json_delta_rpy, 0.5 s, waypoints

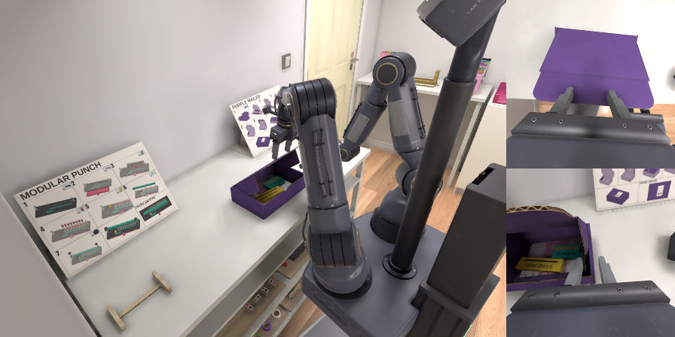R 485 -151 944, 81 12 -58, 13 -99 -3, 30. L 474 -5 1063, 17 3 -98, 15 -99 0, 65. Base. Camera -223 629 1594, 69 -49 -54, -61 -79 -6

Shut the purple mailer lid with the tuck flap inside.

{"right": {"position": {"x": 23.0, "y": -68.3, "z": 10.0}, "rotation": {"roll": -6.9, "pitch": 12.1, "yaw": -2.4}, "grip": 0.00}, "left": {"position": {"x": 0.0, "y": 0.0, "z": -2.0}, "rotation": {"roll": -0.2, "pitch": -0.3, "yaw": 0.5}}, "base": {"forward": 0.0, "left": -0.2, "turn_left": 0.0}}
